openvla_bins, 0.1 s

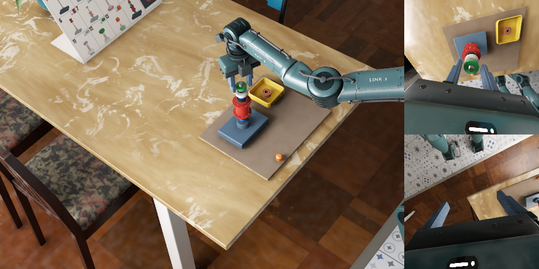R 617 -301 1723, 9 62 78, -79 52 -32, 110. L 115 -147 1849, 9 62 78, 91 -37 19, 43. Camera 1573, -9 -62 -78

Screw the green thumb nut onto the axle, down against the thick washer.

128 128 128 128 128 128 255 128 128 128 128 128 127 99
